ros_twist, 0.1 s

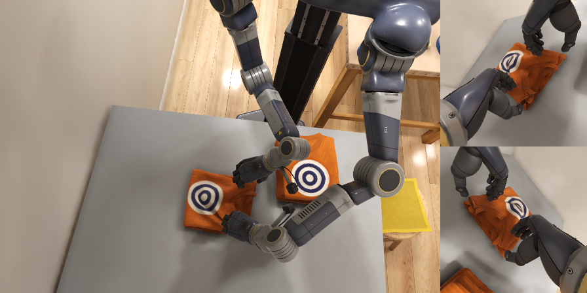R 399 48 839, 0 0 -100, 66 -75 0, 43, tips 14 18 124, 21 76 125, 4 76 125, -13 77 122, -27 79 109. L 540 89 842, 1 0 -100, 10 100 0, 44, tips 15 -17 124, 21 -76 125, 4 -76 125, -12 -77 122, -28 -79 109. Base. Camera 710 122 1890, -33 -20 -92, -49 87 -1

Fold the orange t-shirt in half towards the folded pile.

right_twist: {linear: {x: -0.005, y: 0.022, z: -0.058}, angular: {x: -0.01, y: 0.00, z: 0.08}}
right_gripper: {position: 0.043}
right_thumb: {thumb_x: 0.000, thumb_y: 0.000, thumb_z: 0.000}
right_index: {index_x: 0.000, index_y: 0.000, index_z: 0.000}
right_middle: {middle_x: 0.000, middle_y: 0.000, middle_z: 0.000}
right_ring: {ring_x: 0.000, ring_y: 0.000, ring_z: 0.000}
right_little: {little_x: 0.000, little_y: 0.000, little_z: 0.000}
left_twist: {linear: {x: -0.003, y: 0.022, z: -0.048}, angular: {x: 0.00, y: 0.00, z: 0.00}}
left_gripper: {position: 0.044}
left_thumb: {thumb_x: 0.000, thumb_y: 0.000, thumb_z: 0.000}
left_index: {index_x: 0.000, index_y: 0.000, index_z: 0.000}
left_middle: {middle_x: 0.000, middle_y: 0.000, middle_z: 0.000}
left_ring: {ring_x: 0.000, ring_y: 0.000, ring_z: 0.000}
left_little: {little_x: 0.000, little_y: 0.000, little_z: 0.000}
cmd_vel: {linear: {x: 0.000, y: 0.000}, angular: {z: 0.00}}
